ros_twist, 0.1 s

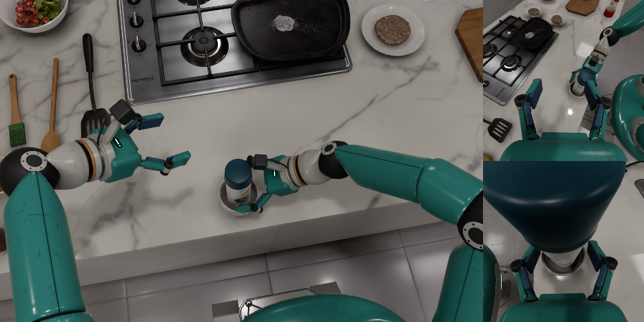R 466 102 74, 8 79 -60, 99 -11 -1, 83. L 504 213 299, 35 -74 -57, -91 -42 0, 74. Camera 200 142 954, 35 -6 -94, -17 -98 0

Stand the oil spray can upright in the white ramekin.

right_twist: {linear: {x: -0.003, y: -0.004, z: 0.002}, angular: {x: 0.00, y: 0.00, z: 0.00}}
right_gripper: {position: 0.082}
left_twist: {linear: {x: 0.000, y: 0.000, z: 0.000}, angular: {x: 0.00, y: 0.00, z: 0.00}}
left_gripper: {position: 0.074}
